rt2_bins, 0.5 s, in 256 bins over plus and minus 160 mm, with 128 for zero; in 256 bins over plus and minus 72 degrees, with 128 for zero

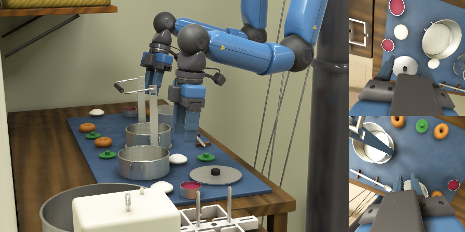R 450 -173 142, 28 17 -94, 53 -85 0, 22. L 499 307 140, 11 1 -99, 6 -100 -1, 65. Base. Camera 905 1519 523, -29 -92 -26, -95 30 -1

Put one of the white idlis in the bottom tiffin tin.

0 127 32 138 125 134 117 195 106 33 86 128 123 130 79 128 128 128
